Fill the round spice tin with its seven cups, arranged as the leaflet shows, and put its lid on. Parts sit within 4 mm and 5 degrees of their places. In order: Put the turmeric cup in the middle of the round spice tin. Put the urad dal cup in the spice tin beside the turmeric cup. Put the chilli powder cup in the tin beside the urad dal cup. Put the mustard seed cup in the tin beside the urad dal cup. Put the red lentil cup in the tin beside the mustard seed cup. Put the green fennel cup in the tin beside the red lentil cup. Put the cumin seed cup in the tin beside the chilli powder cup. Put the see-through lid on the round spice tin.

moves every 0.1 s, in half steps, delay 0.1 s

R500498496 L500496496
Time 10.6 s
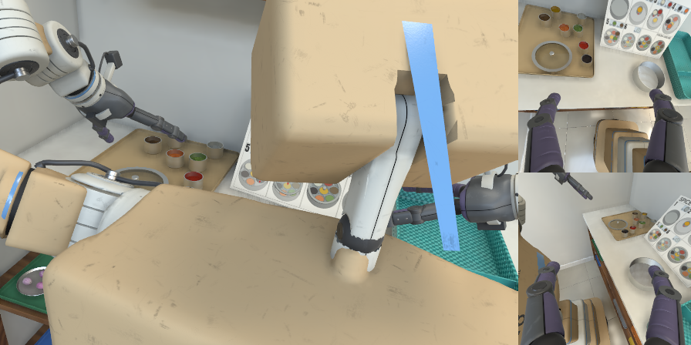C530 R556577377428547550560508579126t500426646i500574647e653568330 L456585423538573557592474472126t500575646i500426647e395545341

R500494496 L500492498
R500482496e498490506 L500480498e495492510
R500466498e496478508 L500466496e491480515
R500452498e496466508 L500454496e493466516
R500444496e494458506 L500444496e497458512
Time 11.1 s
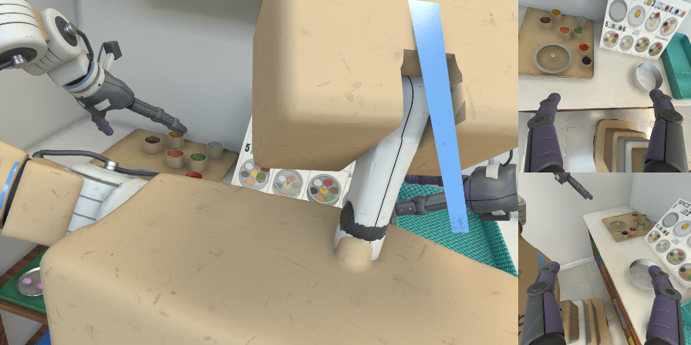C530 R556572377427547550560508579126t500426646i500574647e653565330 L456580423538573557592474472126t500575646i500426647e394543342

R500446496e496458506 L502444498e497460510
R502454498e496462504 L502454498e497464510
R502460498e498466502 L502460498e498466508
R500464496e498470502 L500464496e498468508
R500462496e498468502 L500462496e496466508
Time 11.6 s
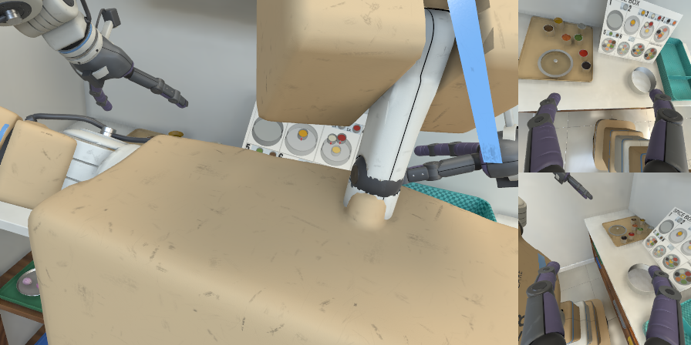C530 R556560377428547550560508579126t500426646i500574647e652555332 L456568423538573557592474472126t500575646i500426647e393533344

R500460496e498466502 L500458496e496464508
R502456498e498462502 L500454496e497462510
R502460498e498466502 L502460498e495466512
R502470496e498474502 L502470498e495472512
R500488496 Le495488510
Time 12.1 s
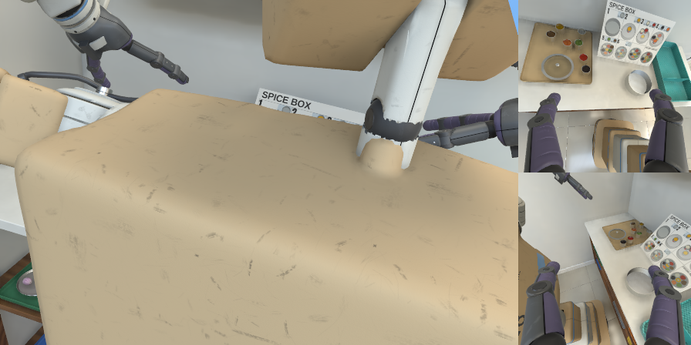C530 R556550377428547550560508579126t500426646i500574647e651545332 L456558423538573557592474472126t500575646i500426647e392524346

hold
hold
hold
hold
hold
B498502496
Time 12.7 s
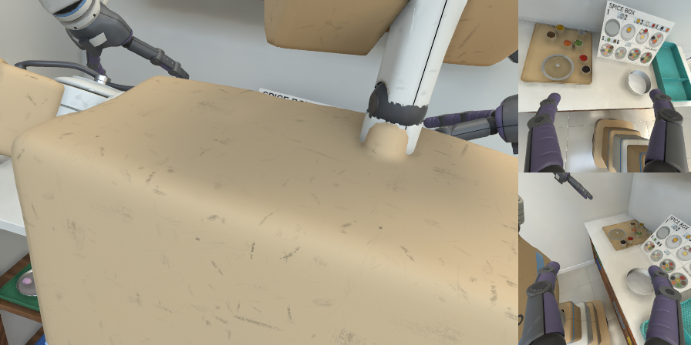C530 R556550377428547550560508579126t500426646i500574647e651544332 L456558423538573557592474472126t500575646i500426647e392523347

B495505489
B492508482
B489511475
B486515468
B483518461
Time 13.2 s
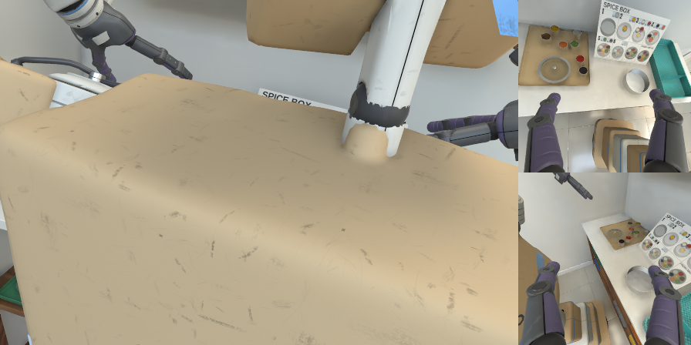C530 R555550372431547555565508575126t500426646i500574647e648544324 L458558425541573554591474466126t500575646i500426647e389523352

B480521454
B478524447
B475527442
B473530437
B471532432
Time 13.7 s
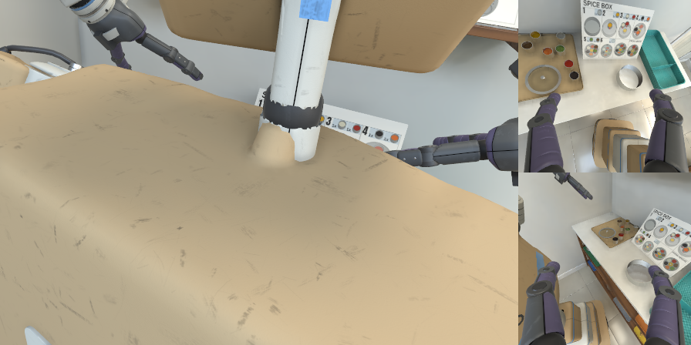C530 R549550360442547566578508562126t500426646i500574647e632544298 L463558430550573546583474450126t500575646i500426647e383523370

B469534427
B468536423
B466539419
B466539418
B465540415
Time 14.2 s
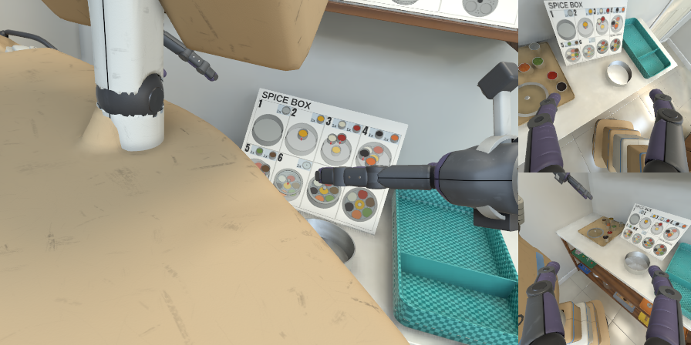C530 R536550345462547580592508539126t500426646i500574647e600544263 L473558436561573530566474430126t500575646i500426647e379523399

B464541413
B464541413
B464541414
B464542412
B464541414
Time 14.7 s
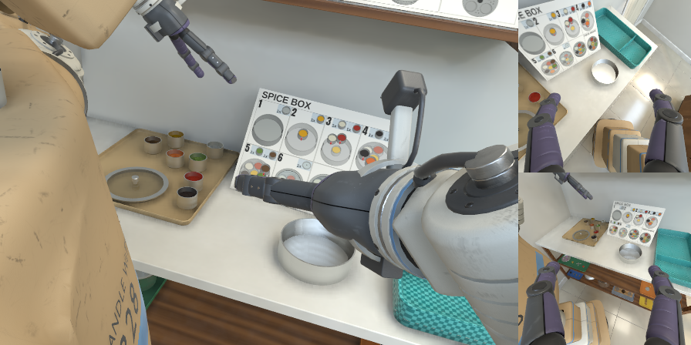C530 R515550332492547588600508504126t500426646i500574647e542544231 L487558439568573508538474411126t500575646i500426647e387523440

B465540416
B466539418
B467538420
B469535426
B470534428
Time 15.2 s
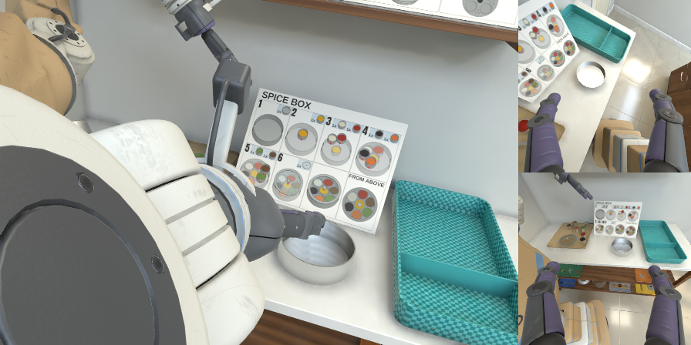C530 R496550327516547587597508478126t500426646i500574647e500544223 L497558438567573489513474404126t500575646i500426647e400523462

B472531435
B474528440
B477526445
B479523451
B482519457
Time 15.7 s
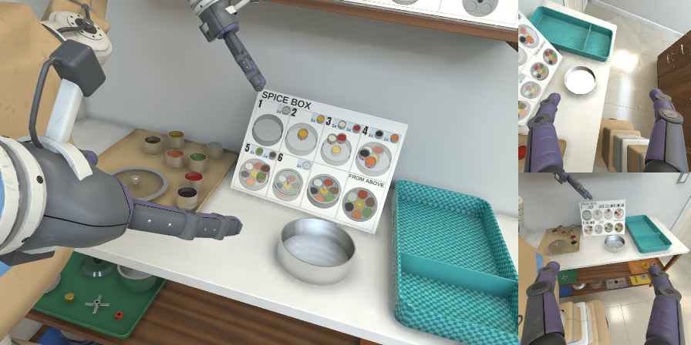C530 R480550328535547581590508457126t500426646i500574647e459544225 L506558435563573474491474404126t500575646i500426647e417523482

B485516464
B487514471
B490510478
B494506486
B497503492
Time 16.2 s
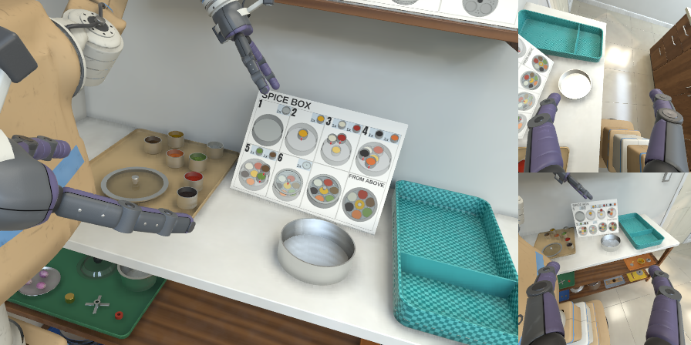C530 R472550329544547576584508447126t500426646i500574647e436544230 L510558433560573467480474406126t500575646i500426647e429523490

hold
hold
hold
hold
L496496500473466514500t500492500i500508500
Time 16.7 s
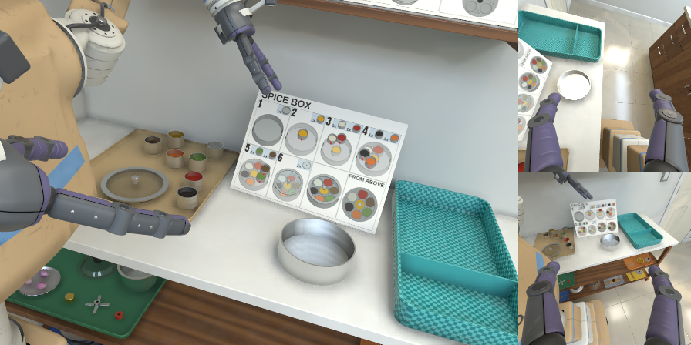C530 R472550329544547576584508446126t500426646i500574647e435544230 L510558432560573467479474406126t500575646i500426647e429523490

L496498498446434531500t500488500i500512500
L496498498434420536500t500489500i500511500
L498498500434418536500t500491500i500511500
L496496500434418538500t500493500i500511500
L496496498432418538500t500495500i500511500
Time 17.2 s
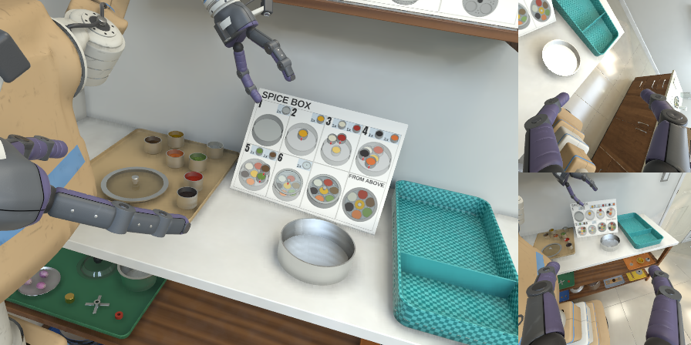C530 R472550329544547576584508446126t500426646i500574647e435544230 L510558432560573467543436436103t500560646i500441647e429523490

L496496498432416538500t500495500i500511500
L498496500434416538500t500494500i500511500
L498498500434416538500t500493500i500504500
L496498498434418536500t500492500i500504500
L496496498432416538500t500492500
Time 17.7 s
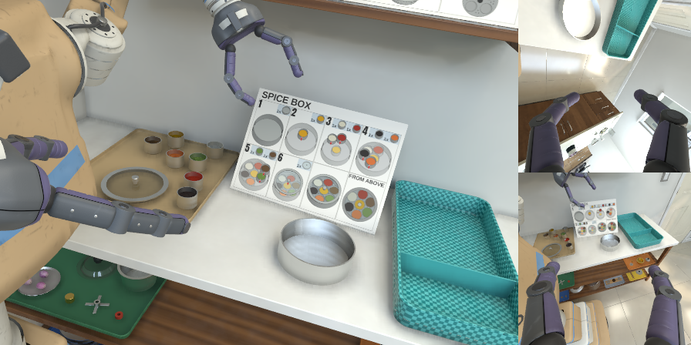C530 R472550329544547576584508446126t500426646i500574647e435544230 L510558432560573467580451535078t500549646i500455647e428522490

L496498502436422536500t500498500i500511499
L495504514458446524500i500501500
L494512528483470509500t500499500
L492520540496482504500t500497499i500496500
L491526550498482502500
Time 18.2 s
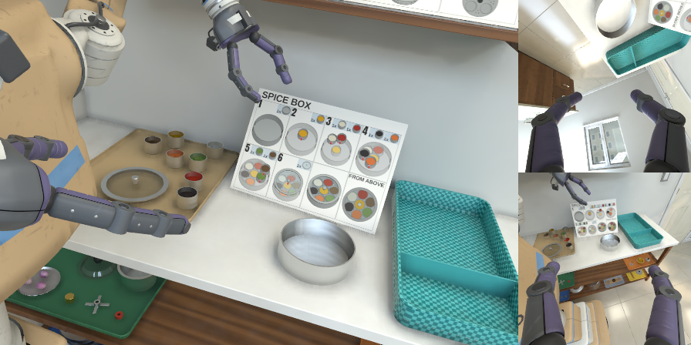C530 R472550329544547576584508446126t500426646i500574647e435544230 L510561438561574470560482578071t500545646i500458647e425524490

L488532565498478502500
L487538577496472504500
L487544589496468506500
L486548593496466506500
L486548593498466506500
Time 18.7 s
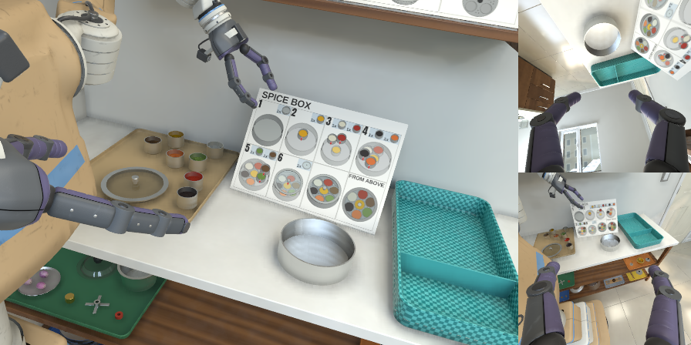C530 R472550329544547576584508446126t500426646i500574647e435544230 L507572459564575482539488591070t500543646i500457647e413532490

L486548595498464506500
L486548595496464506500
L486548597496464506500
L486548597498464506500
L488548597498464506500
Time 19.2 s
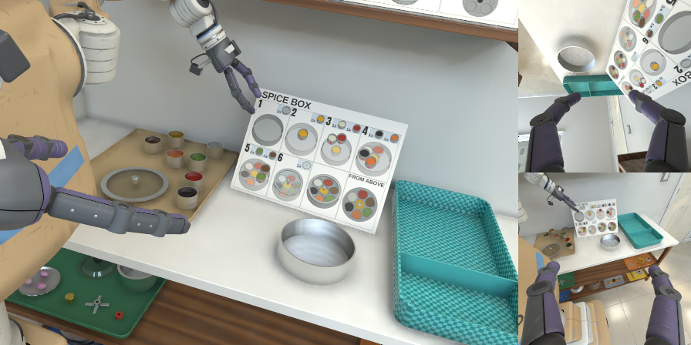C530 R472550329544547576584508446126t500426646i500574647e435544230 L505584482563577497513494599070t500543646i500457647e407536488

L488546595498466504500
L486546595498464504500
L480546591496464506500
L471546584496464506500
L453546577498464506500
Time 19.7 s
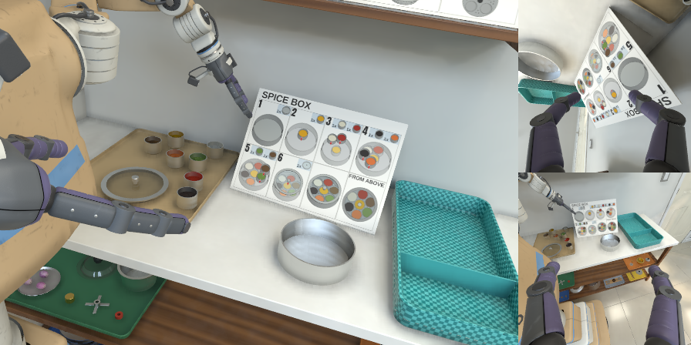C530 R472550329544547576584508446126t500426646i500574647e435544230 L501598507558581512482498598070t500543646i500457647e407539489

L436546570498466506500
L426546566496464504500
L424548565496464504500e473524488
L426548564496466506500e482526493
L428546564496466508500
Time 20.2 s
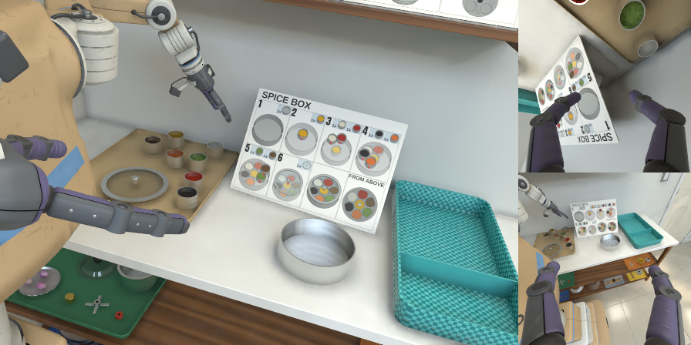C530 R471550329544547576584508446126t500426646i500574647e435544230 L484612526549584525453501588070t500543646i500457647e401543487

L428548564496466506500
L428548562496466506500
L426548564496464506500
L428546564496466506500
L428546564496466506500
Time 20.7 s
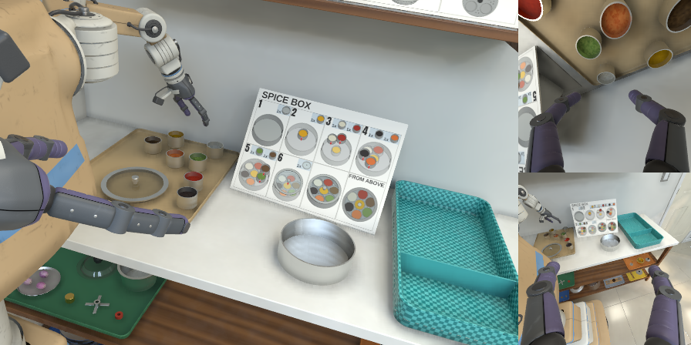C530 R472550329544547576584508446126t500426646i500574647e435544230 L465625543535588534428502569070t500543646i500457647e400548486

L430544562498466506500
L439540554498470506500
L449532543498476504500
L462522532498482504500
L472514524500486504500
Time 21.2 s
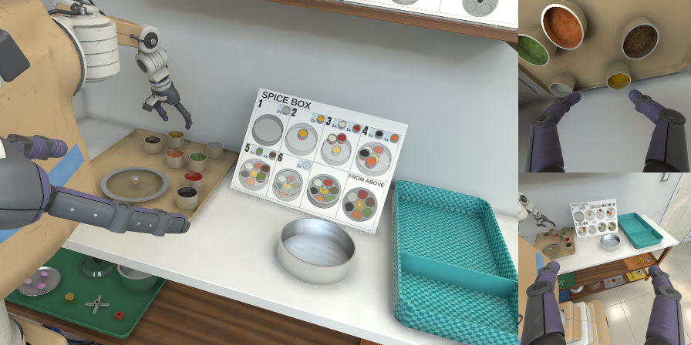C530 R472549329544547576584508446126t500426646i500574647e435544230 L448637558521590537412501548070t500543646i500457647e406554489

L479510517500490502500
L483508511500492500500
L490502505
L496498502
hold
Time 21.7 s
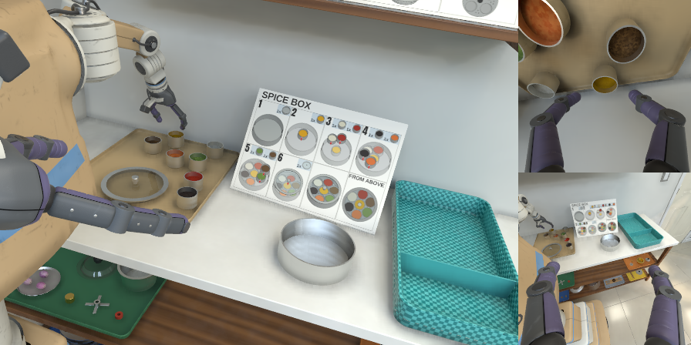C530 R472550329544547576584508446126t500426646i500574647e435544230 L445639561518591538409500542070t500543646i500457647e408555489

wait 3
L498496498
hold
L496494498
hold
hold
L498498498
L500506502
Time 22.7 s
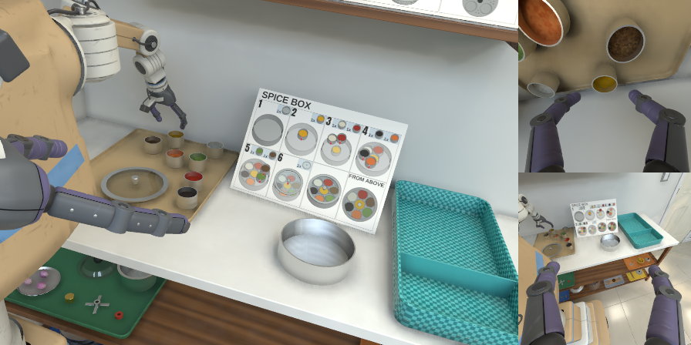C530 R472550329544547576584508446126t500426646i500574647e435544230 L444639561518591538409500542070t500543646i500457647e408555489

L504518508
L507530514
L509538519
R498498498 L509540519
L509536517
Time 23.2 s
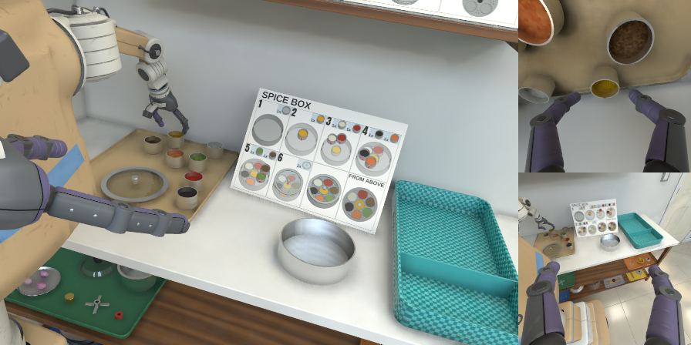C530 R472550329544547576584508446126t500426646i500574647e435544230 L446646564518591538410500543070t500543646i500457647e414559491

L505530512
L503524510
L502514506
L500504502
hold
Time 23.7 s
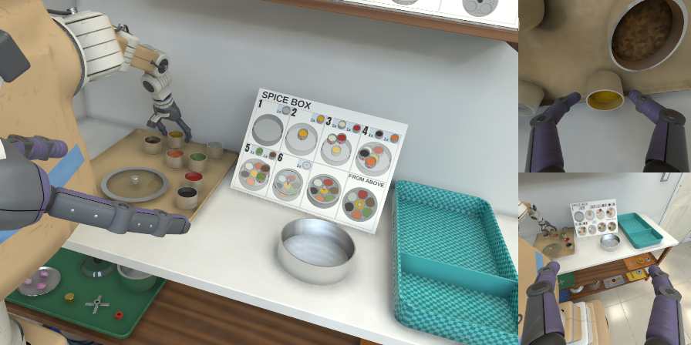C530 R472550329544547576584508446126t500426646i500574647e435544230 L448654568518591538410501543070t500543646i500457647e424566492

hold
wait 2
Lt500494500i500506500
Lt500488500i500512500
Lt500488500i500512500
Lt500497500i500503500
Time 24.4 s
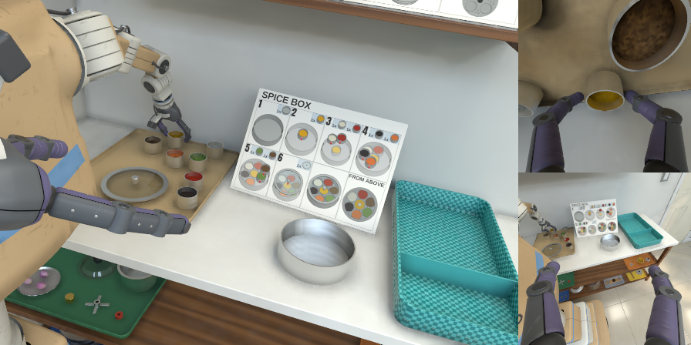C530 R472550329544547576584508446126t500426646i500574647e435544230 L448654568518591538409500542055t500536646i500464647e425566492

Lt500497500i500505499
Lt500494499i500510498
Lt500491498i500514497
hold
L498494498t500491498i500514497
L498480498
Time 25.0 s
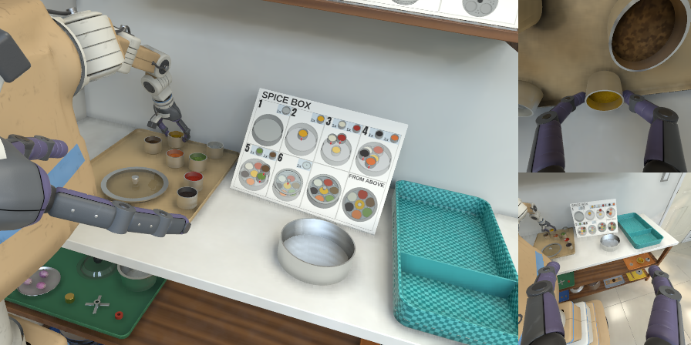C530 R472550329544547576584508446126t500426646i500574647e435544230 L448654568518591538409500542049t500532645i500467646e425566492

L498462498
L498448498
L500440492500502500500
L512438473500506500500
L525440447500508500500
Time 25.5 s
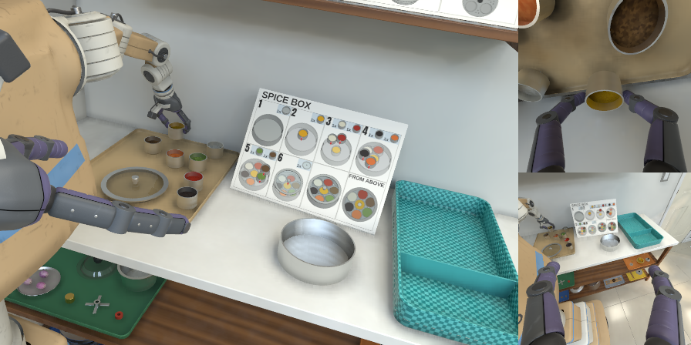C530 R472550329544547576584508446126t500426646i500574647e435544230 L448643567518591538410500543049t500532645i500467646e416557492

L537458422500510500500
L546480409498512500500e453500483
L552494401498514498500e461508484
L552498401498514498500e475508488
L552500399498512500500e486508493
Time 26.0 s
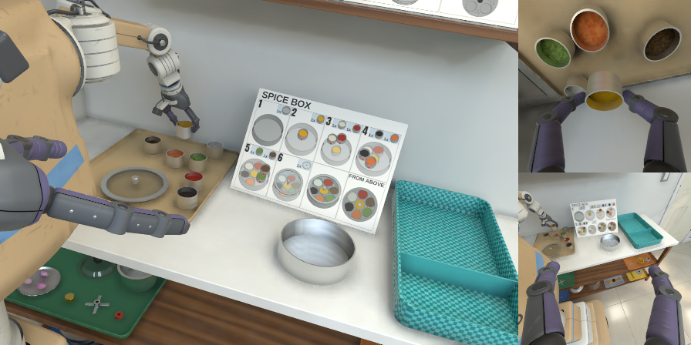C530 R472550329544547576584508446126t500426646i500574647e435544230 L459636549521590537414499551048t500532645i500467646e405555488

L552498399498512500500
L552500399498512500500
L554500399498514500500
L560498401498514498500
L558498405498512500500
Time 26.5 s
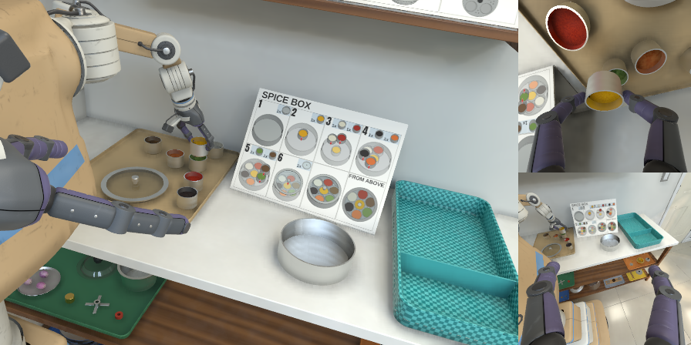C530 R472550329544547576584508446126t500426646i500574647e435544230 L475636520525590534421499561048t500532645i500467646e407556489

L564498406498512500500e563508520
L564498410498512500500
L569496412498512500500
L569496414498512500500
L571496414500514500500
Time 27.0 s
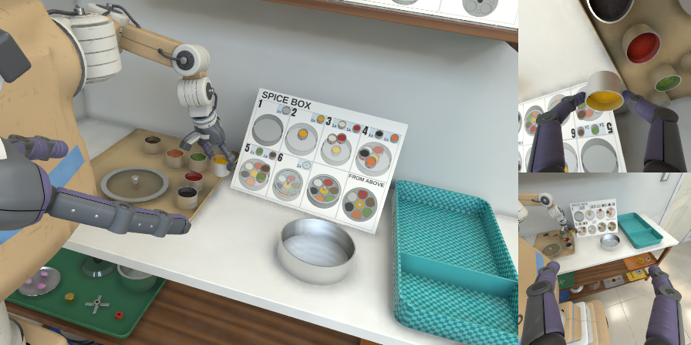C530 R472550329544547576584508446126t500426646i500574647e435544230 L491637499529591531427500568048t500532645i500467646e422556493

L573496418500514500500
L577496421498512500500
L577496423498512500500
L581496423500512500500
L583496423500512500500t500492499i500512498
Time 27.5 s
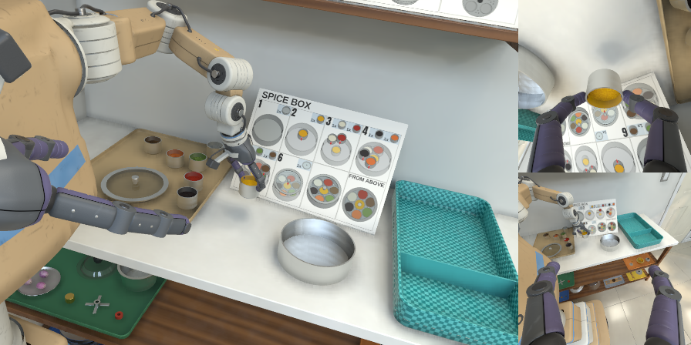C530 R472550329544547576584508446126t500426646i500574647e435544230 L511637478532591528435500576041t500529645i500472645e453551492

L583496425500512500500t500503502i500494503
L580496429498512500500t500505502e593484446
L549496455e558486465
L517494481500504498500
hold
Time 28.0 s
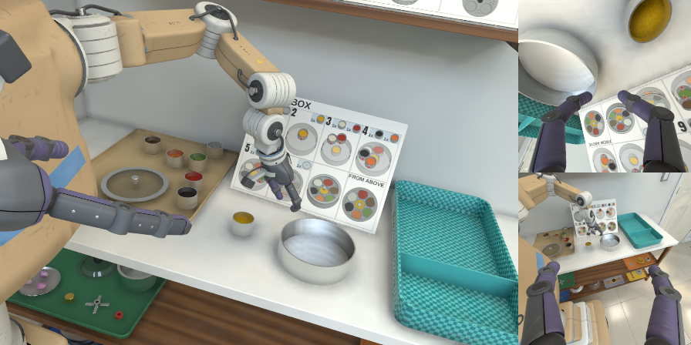C530 R472550328544547576584508446126t500426646i500574647e435544230 L531637460534591524443499582038t500528646i500473647e478547481

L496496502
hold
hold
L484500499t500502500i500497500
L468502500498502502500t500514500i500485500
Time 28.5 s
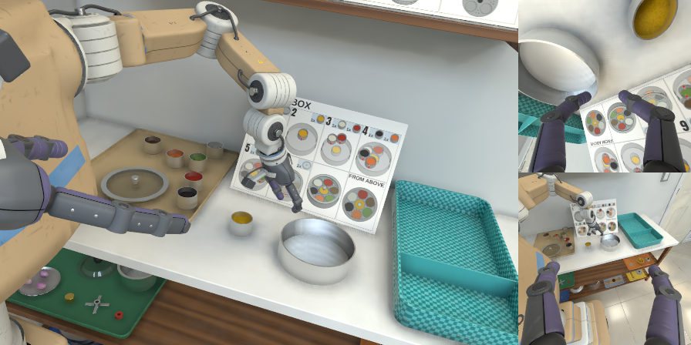C530 R472550329544547576584508446126t500426646i500574647e435544230 L531637460534591524443500582040t500528646i500472647e478547481

L456506501498504504500t500515500i500485500
L448508501498504504500
L438512502498504504500
L428516502498506504500
L428516502498506506500
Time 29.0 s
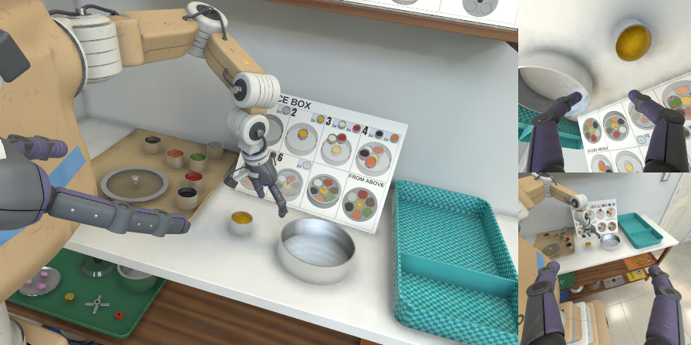C530 R472550329544547576584508446126t500426646i500574647e435544230 L520639461533592522445500584069t500543646i500458647e472549485

L434514502496506506500
L448512501
L460508500498502502500
L470504500498502502500
L476502501498502502500
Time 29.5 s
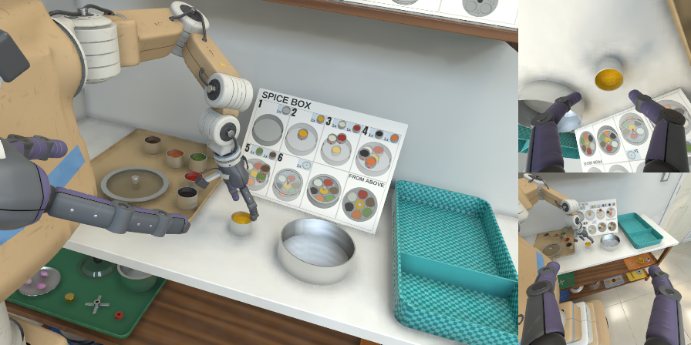C530 R472550329544547576584508446126t500426646i500574647e435544230 L505643461531593518449500586070t500544646i500457647e462551490

L486500499
hold
hold
hold
L504512502
L510526507
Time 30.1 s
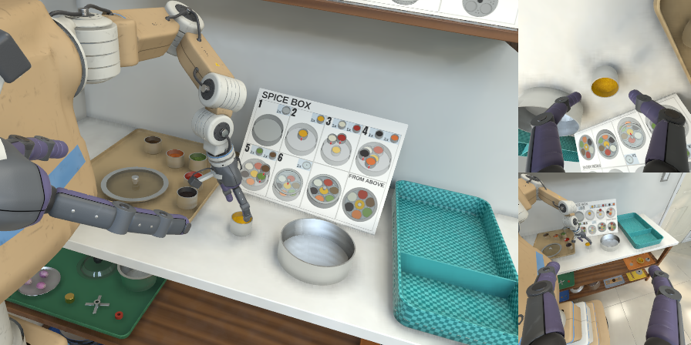C530 R472550329544547576584508446126t500426646i500574647e435544230 L502644461530594517450500586070t500544646i500457647e459551491

L511534509
L510534507
L508532504
L506524504
L502512502
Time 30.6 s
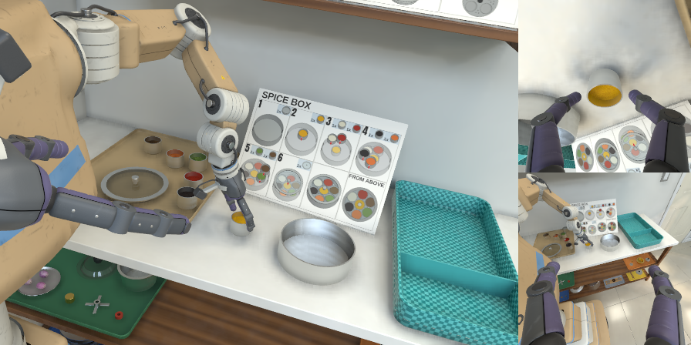C530 R472550329544547576584508446126t500426646i500574647e435544230 L506653463530594517450500586070t500544646i500457647e463552489

hold
hold
hold
hold
Lt500494500i500506500
Lt500488500i500512500
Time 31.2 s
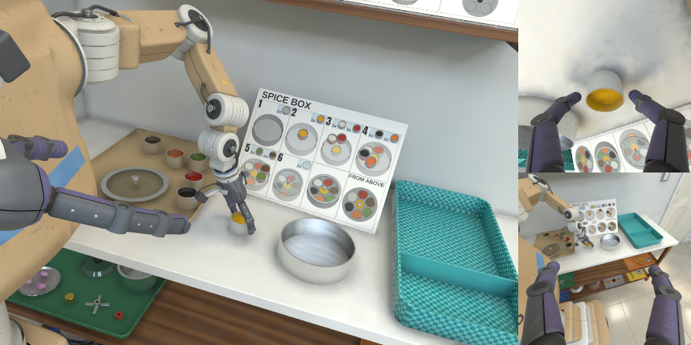C530 R472550329544547576584508446126t500426646i500574647e435544230 L506655463530594517450500586070t500544646i500457647e464552489

Lt500488500i500512500
Lt500499500i500502499
Lt500496500i500506499
Lt500493499i500511498
Lt500490498i500514497
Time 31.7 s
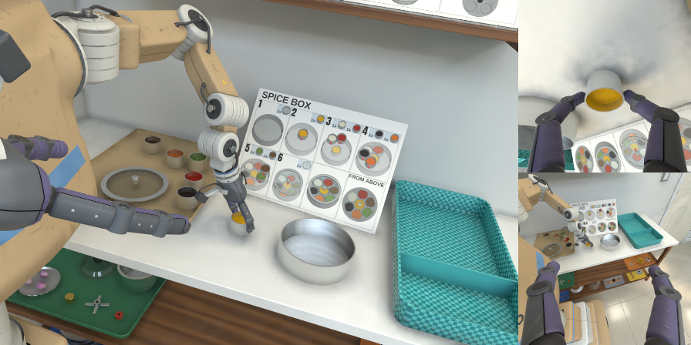C530 R472550329544547576584508446126t500426646i500574647e435544230 L506655463530594517450500586050t500534646i500467646e464552489

hold
L498494498t500490498i500514497
L498480498
L498464500
L496454500
L500448498
